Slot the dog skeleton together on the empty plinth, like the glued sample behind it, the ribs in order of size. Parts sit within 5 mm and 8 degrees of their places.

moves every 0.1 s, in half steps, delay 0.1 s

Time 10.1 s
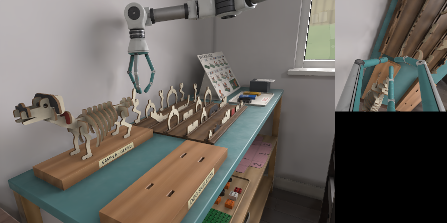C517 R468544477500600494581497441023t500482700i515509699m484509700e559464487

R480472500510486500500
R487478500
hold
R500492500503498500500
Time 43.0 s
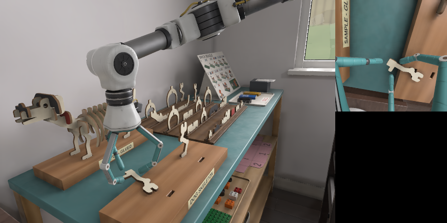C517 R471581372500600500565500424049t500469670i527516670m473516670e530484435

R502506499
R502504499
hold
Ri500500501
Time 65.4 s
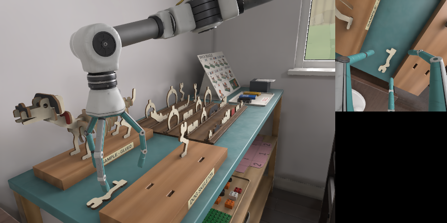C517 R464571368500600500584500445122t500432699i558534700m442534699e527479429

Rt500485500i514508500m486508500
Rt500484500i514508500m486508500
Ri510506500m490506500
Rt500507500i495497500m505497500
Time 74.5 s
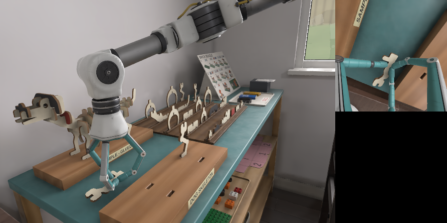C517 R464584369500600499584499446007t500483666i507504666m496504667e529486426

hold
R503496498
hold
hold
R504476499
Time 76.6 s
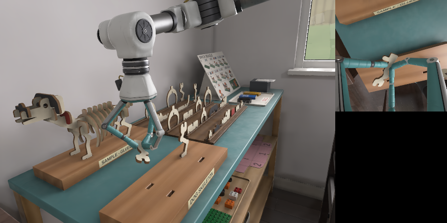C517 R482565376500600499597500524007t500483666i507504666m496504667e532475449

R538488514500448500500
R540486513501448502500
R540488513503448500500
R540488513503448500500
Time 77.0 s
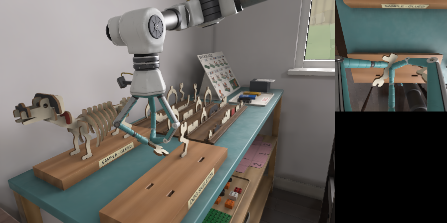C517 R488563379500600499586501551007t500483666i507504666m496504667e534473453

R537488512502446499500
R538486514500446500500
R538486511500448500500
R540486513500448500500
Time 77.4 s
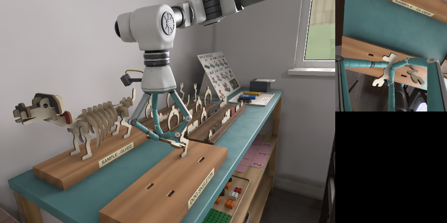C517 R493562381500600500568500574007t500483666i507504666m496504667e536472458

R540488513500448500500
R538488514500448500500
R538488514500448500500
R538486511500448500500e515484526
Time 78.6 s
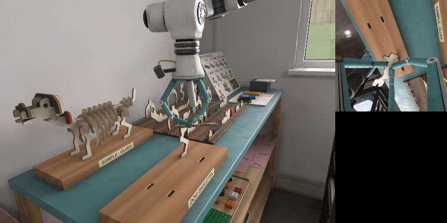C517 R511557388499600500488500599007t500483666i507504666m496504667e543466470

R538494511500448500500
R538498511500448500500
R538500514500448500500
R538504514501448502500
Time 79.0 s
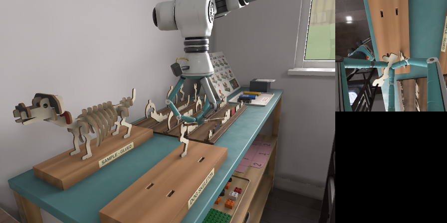C517 R516556391499600499460500592007t500483666i507504666m496504667e545465473

R540508513501448502500e518492521
R538514511501448502500
R538522511500448500500
R538534511500450500500
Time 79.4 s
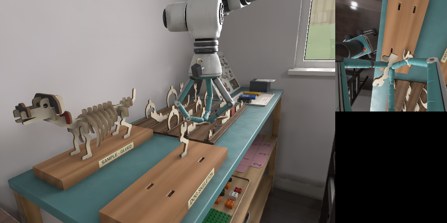C517 R522557393498600499436499577007t500483666i507504666m496504667e548464476

R540550513502454499500
R534566512500466500500
R527578509500478500500
R519582506
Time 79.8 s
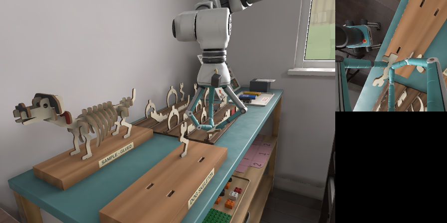C517 R528565395499600499418499558007t500483666i507504666m496504667e550467478

R511574502
R509552498
R504528499501500502500
hold
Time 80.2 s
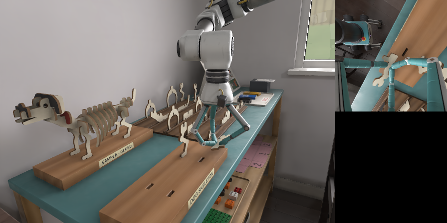C517 R530577396499600499416500554007t500483666i507504666m496504667e551473478

hold
hold
hold
R502504499
R501510502
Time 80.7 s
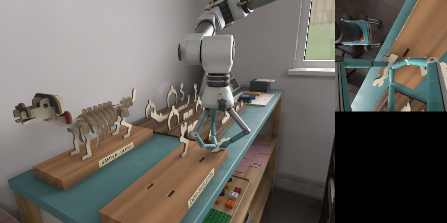C517 R530578397498600499416499554007t500483666i507504666m496504667e551473477

R501514502
R501512502
R503510500
R502508499
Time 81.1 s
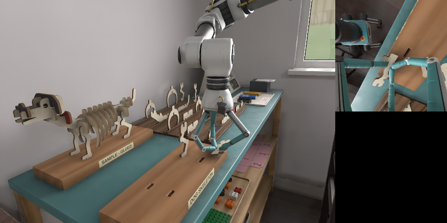C517 R530580397498600499416499554007t500483666i507504666m496504667e551474477

R502508499
hold
hold
hold
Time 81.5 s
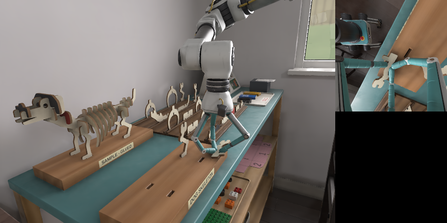C517 R530582397498600499416499554007t500483666i507504666m496504667e551475477

R500500497m502497498
Rt500501500i502501500m497500499
Rt500495501i510505501m489505501
Rt500492501i515508501m483508501
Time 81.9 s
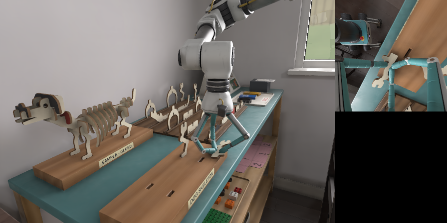C517 R530582397498600499416499554009t500483666i508505666m495505666e551475477

Rt500492501m485508501
hold
hold
hold
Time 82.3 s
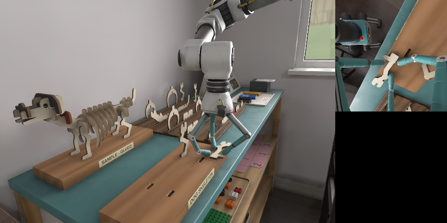C517 R530582397498600499416499554038t500474667i521512667m478513668e551475477

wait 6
R502492499
R502486499
R502470499
R502458499
R502462499
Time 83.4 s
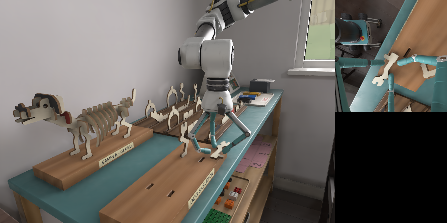C517 R530580397498600499416499554038t500474667i522512667m477513668e551474477

R503476498
hold
hold
hold
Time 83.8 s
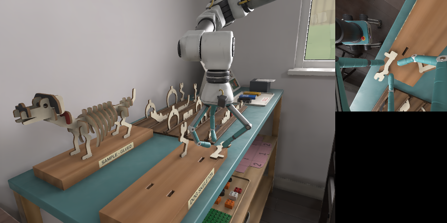C517 R530576397498600499416499554038t500474667i522512667m477513668e552472478

R502468499e502478506
R502440499
R502414499
R503406498
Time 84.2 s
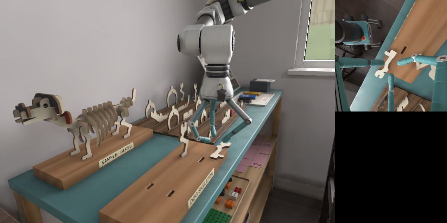C517 R530571397498600499416499554038t500474667i522512667m477513668e551470479

R503404498
R503402498
R503402498
R502408496
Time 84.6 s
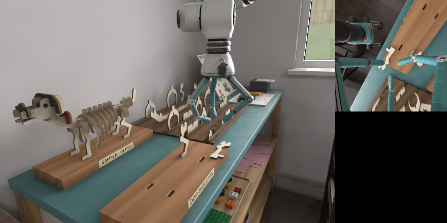C517 R530556397498600499416499554038t500474667i522512667m477513668e552463481

R503432498
R502460499
hold
hold
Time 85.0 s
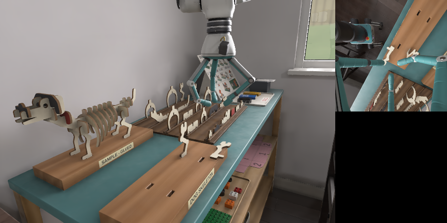C517 R530546397498600499416499554038t500474667i522512667m477513668e553458482

hold
hold
Rt500497504i503502504m498501504
Rt500482518i515509518m486508518
Rt500457529i537522530m464521529
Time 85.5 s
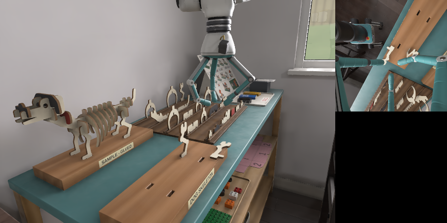C517 R530545397498600499416499554043t500472671i524514670m475514671e553458482

Rt500443524i545526525m456526525
Rt500455511i536521512m464521512
Ri524513502m476514502
Rt500492500
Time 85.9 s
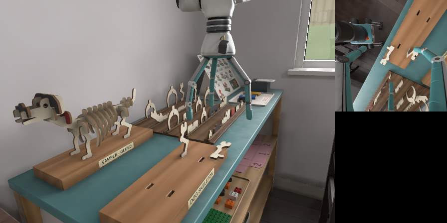C517 R530545397498600499416499554164t500408700i575544700m425544700e553458482

hold
Rm499500500
R502486496t500506500i495497500m505497500
R502466496t500512500i490495500m510494500
R502456496500508500500t500511500i490495500m510494500e507476510
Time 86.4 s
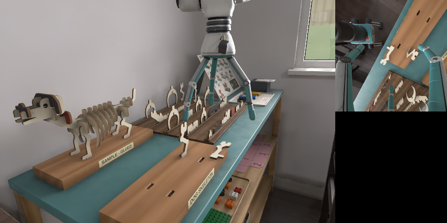C517 R530545397498600499416499554175t500406700i582547700m418547700e553458482

R503464498500522500500t500511500i491495500m509494500
R503480498500536500500t500511500i491495500m509494500
R503492498499546498500t500511500i491495500m509495500
R500498497499550498500t500511500i491495500m510495500
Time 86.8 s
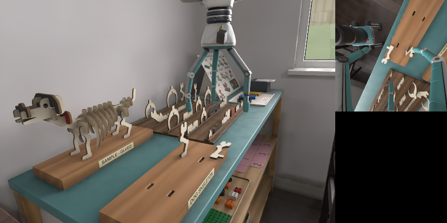C517 R530540397498600499421499561144t500422700i568539700m432539700e553455482

R500500497500552500500t500511500i491495500m510495500
R500500497502552499500t500511500i491495500m509495500
R503500498502550499500t500511500i491494500m509494500
R503500498500550500500t500511500i491494500m510494500
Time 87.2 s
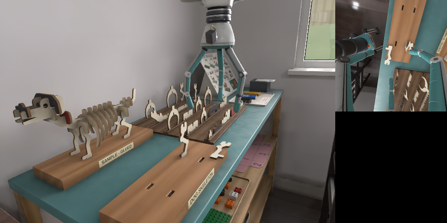C517 R530540397499600499441500581115t500437700i557533700m444532700e553456482

R503502498500550500500t500511500i490494500m510494500
R503502498500552500500t500511500i490495500m510494500
R503500498500552500500t500512500i490495500m510494500e504496502
R500500497500552500500t500512500i490494500m510494500
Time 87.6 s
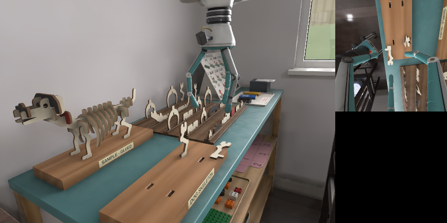C517 R530540397499600500466500594086t500452700i544525700m457525700e553457482

R500500497500550500500t500512500i490494500m511494500
R502502499500550500500t500513500i489494500m511494500
R502500499500550500500t500513500i489494500m511494500
R502500499500552500500t500513500i489494500m511494500
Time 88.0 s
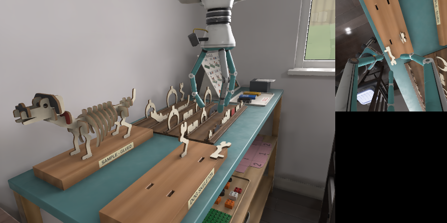C517 R530541397499600500493500600055t500469700i531518700m470517700e553456482

R502500496500552500500t500506500i489493500m511494500
R502500496500552500500t500505500i495497500m505497500
R502500496500550500500i495497500m504498500
R502500499499550498500t500507498i494496498m506496498
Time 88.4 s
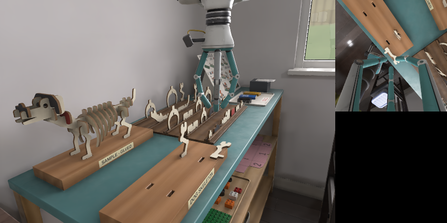C517 R530541397499600500522500598027t500481700i518511700m483510700e553457482

R502500499499550498500t500500499i497498500m501499500
R502500499500550500500
R503500498500552500500t500497501
R502508496500544500500e503502500
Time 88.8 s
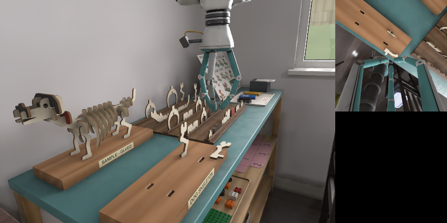C517 R530541397500600500548500588021t500483699i515508700m485508700e553458482

R503522498500532500500
R502526499
R503520498500508500500
hold
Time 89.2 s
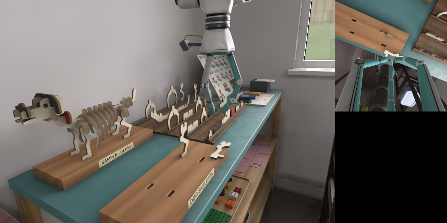C517 R530544397500600500564500577022t500482700i515508700m485509700e553459482

hold
hold
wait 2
R500500497e505496504
Re504490502
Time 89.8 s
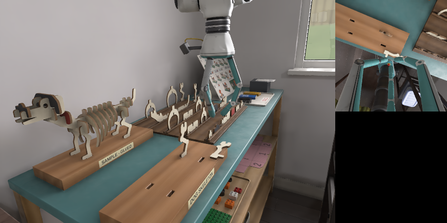C517 R530545397500600500565500576022t500482700i515508700m485509700e553460482

Re504484502
Re504480502
Re506480501
Re506474501
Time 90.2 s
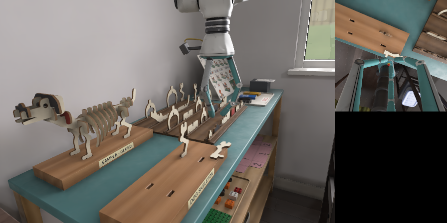C517 R530546397500600500565500576022t500482700i515508700m485509700e552458481

Re504472499
R503498498e504474499
R503498498e506478501
Re505482504
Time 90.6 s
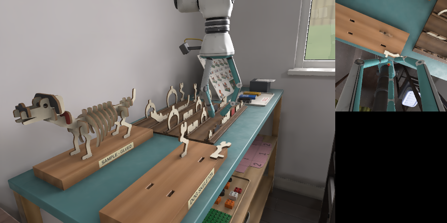C517 R530546397500600500565500576022t500482700i515508700m485509700e552454480

hold
hold
hold
hold
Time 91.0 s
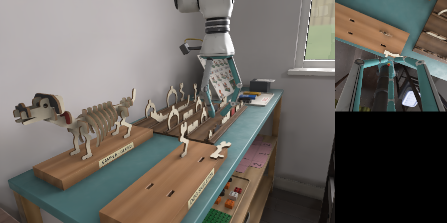C517 R530546397500600500565500576022t500482700i515508700m485509700e552451480

R509498506498488501500
R514500512495478504500
R517502520492468503500
R520504523491466504500
R520504523491464504500
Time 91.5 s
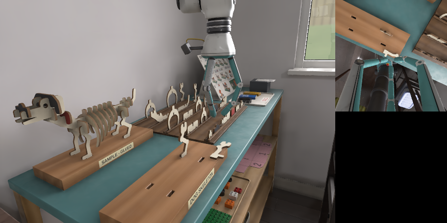C517 R531546399499600498558503581022t500482700i515508700m485509700e555451483

R520504523491464504500
R520504523491462504500
R520502523491464504500
R520504523491464504500
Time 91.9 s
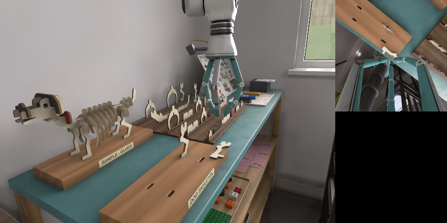C517 R534547402498600492541508591022t500482700i515508700m485509700e563451489

R518504521491464504500
R520504520491462504500
R521504522488464504500
R520510523481474504500
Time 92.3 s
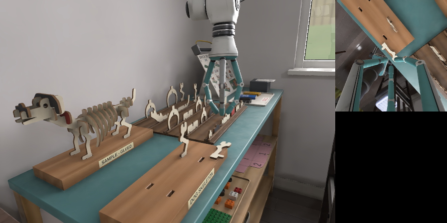C517 R536548406498599486521514597022t500482700i515508700m485509700e570450494

R519516526472486506500
R519520526465494507500
R519522526461498505500
R517522525459500506500
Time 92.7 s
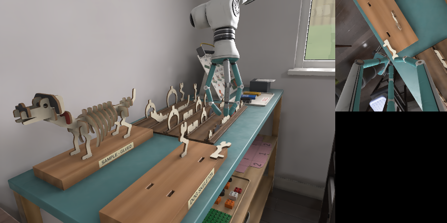C517 R539550409498596473510527596022t500482700i515508700m485509700e583450500

R514524525459502506500
R514524525459502506500
R517524525459502506500
R515526526460502507500
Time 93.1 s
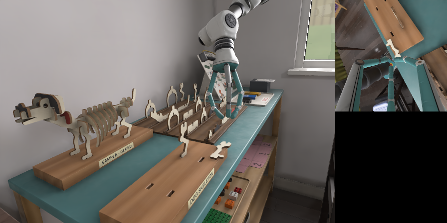C517 R542553412496588452509548587022t500482700i515508700m485509700e598450505

R515526526460502507500
R515528526460500507500
R515528526460500507500
R517528525460500507500
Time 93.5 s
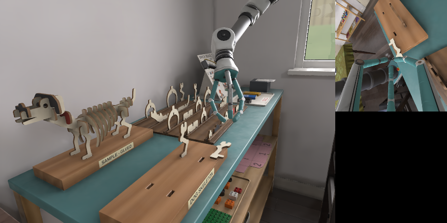C517 R544557415494575434508566575022t500482700i515508700m485509700e607451506

R514526522460504507500
R512524516464512509500
R509522508470524510500
R507520502476530511500
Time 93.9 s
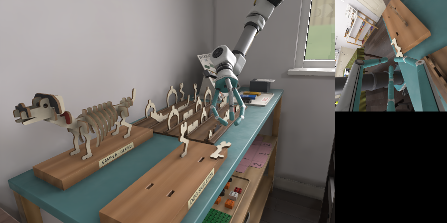C517 R546561418492559420507581559022t500482700i515508700m485509700e609454506

R508522501477534510500
R507522500480534510500
R509520498482532509500
R506516495483528508500e522524496
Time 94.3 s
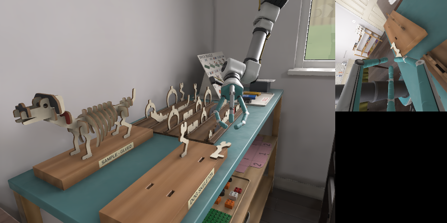C517 R546563418475547415512588545022t500482700i515508700m485509700e612457506

R505512494486522505500e528530494
R505510496491518504500e540534493
R503508500492514503500e544532492
R504506499494512502500e543534490
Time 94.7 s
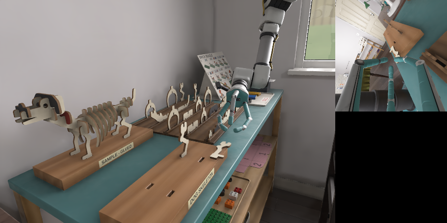C517 R546565417463538416514592536022t500482700i515508700m485509700e616461505

R506506501494512502500e543530490
R504506499492514503500e548536487
R506510498488520504500e566552478
R505518496485524506500e582570466
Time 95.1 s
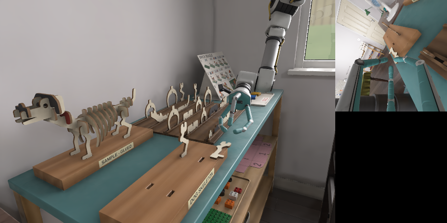C517 R546566418457535417515594531022t500482700i515508700m485509700e623466504

R499538488489520506500e578590454
R490552480494514505500e559596448
R486548478e533580455
R487536480e516556468
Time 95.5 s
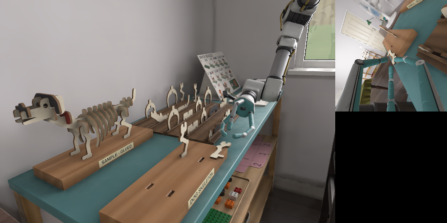C517 R545571417448528420515596524022t500482700i515508700m485509700e634479498

Re507530482
hold
hold
hold
